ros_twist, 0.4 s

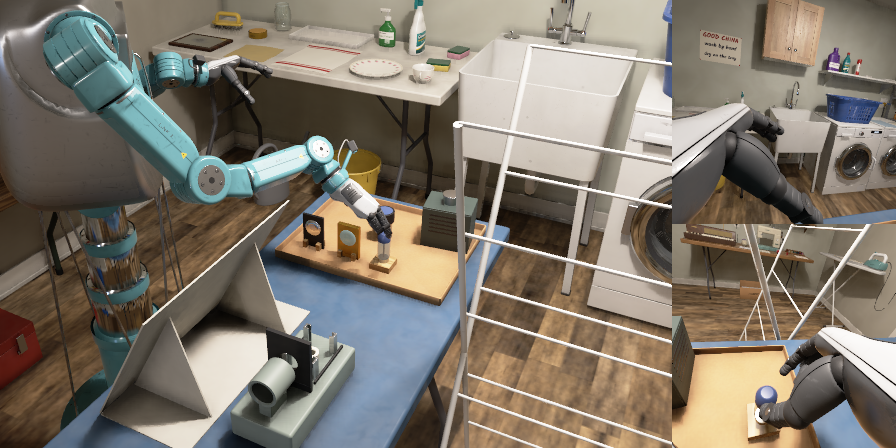R 592 -228 116, 49 11 -87, 21 -98 -1, 28, tips 15 17 124, 15 76 125, 7 44 74. L 410 167 332, 77 -34 -54, -55 -78 -30, 96, tips 15 12 123, 21 -106 124, 4 -106 125. Base. Camera 123 -1422 909, 25 82 -52, 96 -29 0

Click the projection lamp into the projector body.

right_twist: {linear: {x: 0.018, y: 0.006, z: -0.062}, angular: {x: -0.02, y: 0.01, z: -0.02}}
right_gripper: {position: 0.028}
right_thumb: {thumb_x: 0.000, thumb_y: 0.000, thumb_z: 0.000}
right_index: {index_x: 0.000, index_y: 0.000, index_z: 0.000}
right_middle: {middle_x: 0.000, middle_y: 0.000, middle_z: 0.000}
left_twist: {linear: {x: 0.000, y: 0.000, z: 0.000}, angular: {x: 0.00, y: 0.00, z: 0.00}}
left_gripper: {position: 0.096}
left_thumb: {thumb_x: 0.000, thumb_y: 0.000, thumb_z: 0.000}
left_index: {index_x: 0.000, index_y: 0.000, index_z: 0.000}
left_middle: {middle_x: 0.000, middle_y: 0.000, middle_z: 0.000}
cmd_vel: {linear: {x: 0.000, y: 0.000}, angular: {z: 0.000}}
